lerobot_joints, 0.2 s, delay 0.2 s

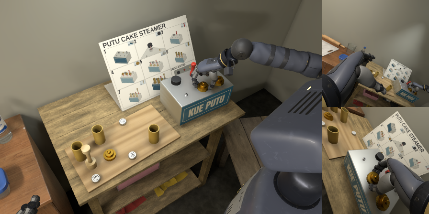R joints 119 98 -114 121 82 -59 12, 437 -404 139, 0 0 -100, 97 25 0, 38, tips 14 20 124, 24 74 125, 6 73 125, -10 40 60, -21 40 54. L joints 28 42 49 133 100 -97 73, 349 292 401, 22 -92 -32, -97 -18 -16, 96, tips 15 12 123, 21 -106 124, 4 -106 125, -13 -107 122, -28 -104 102. Torso joints 624. Camera 133 315 859, 38 -54 -75, -80 -59 2
{"right_j1.pos": 118.7, "right_j2.pos": 97.6, "right_j3.pos": -114.1, "right_j4.pos": 121.5, "right_j5.pos": 82.0, "right_j6.pos": -59.4, "right_j7.pos": 11.6, "right_grip.pos": 40, "right_thumb_x.pos": 14.5, "right_thumb_y.pos": 20.0, "right_thumb_z.pos": 124.4, "right_index_x.pos": 23.9, "right_index_y.pos": 73.6, "right_index_z.pos": 125.4, "right_middle_x.pos": 5.7, "right_middle_y.pos": 72.9, "right_middle_z.pos": 125.3, "right_ring_x.pos": -9.8, "right_ring_y.pos": 40.1, "right_ring_z.pos": 60.5, "right_little_x.pos": -20.8, "right_little_y.pos": 40.1, "right_little_z.pos": 54.4, "left_j1.pos": 27.9, "left_j2.pos": 42.2, "left_j3.pos": 48.6, "left_j4.pos": 133.4, "left_j5.pos": 100.3, "left_j6.pos": -96.6, "left_j7.pos": 73.3, "left_grip.pos": 100, "left_thumb_x.pos": 15.0, "left_thumb_y.pos": 12.0, "left_thumb_z.pos": 123.1, "left_index_x.pos": 21.1, "left_index_y.pos": -105.7, "left_index_z.pos": 124.2, "left_middle_x.pos": 4.0, "left_middle_y.pos": -106.2, "left_middle_z.pos": 125.3, "left_ring_x.pos": -12.6, "left_ring_y.pos": -106.9, "left_ring_z.pos": 121.5, "left_little_x.pos": -28.2, "left_little_y.pos": -104.4, "left_little_z.pos": 102.2, "t1.pos": 623.6}

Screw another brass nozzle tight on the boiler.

{"right_j1.pos": 114.0, "right_j2.pos": 89.7, "right_j3.pos": -111.8, "right_j4.pos": 130.5, "right_j5.pos": 56.7, "right_j6.pos": -79.2, "right_j7.pos": 72.1, "right_grip.pos": 24, "right_thumb_x.pos": 16.9, "right_thumb_y.pos": 36.5, "right_thumb_z.pos": 121.2, "right_index_x.pos": 22.6, "right_index_y.pos": 63.7, "right_index_z.pos": 123.5, "right_middle_x.pos": 5.5, "right_middle_y.pos": 64.5, "right_middle_z.pos": 123.1, "right_ring_x.pos": -9.8, "right_ring_y.pos": 41.1, "right_ring_z.pos": 57.5, "right_little_x.pos": -20.8, "right_little_y.pos": 40.1, "right_little_z.pos": 52.4, "left_j1.pos": 27.8, "left_j2.pos": 42.2, "left_j3.pos": 48.6, "left_j4.pos": 133.4, "left_j5.pos": 100.2, "left_j6.pos": -96.6, "left_j7.pos": 73.3, "left_grip.pos": 100, "left_thumb_x.pos": 15.0, "left_thumb_y.pos": 12.0, "left_thumb_z.pos": 123.1, "left_index_x.pos": 21.1, "left_index_y.pos": -105.6, "left_index_z.pos": 124.2, "left_middle_x.pos": 4.0, "left_middle_y.pos": -106.2, "left_middle_z.pos": 125.3, "left_ring_x.pos": -12.6, "left_ring_y.pos": -106.9, "left_ring_z.pos": 121.5, "left_little_x.pos": -28.2, "left_little_y.pos": -104.4, "left_little_z.pos": 102.2, "t1.pos": 623.6}
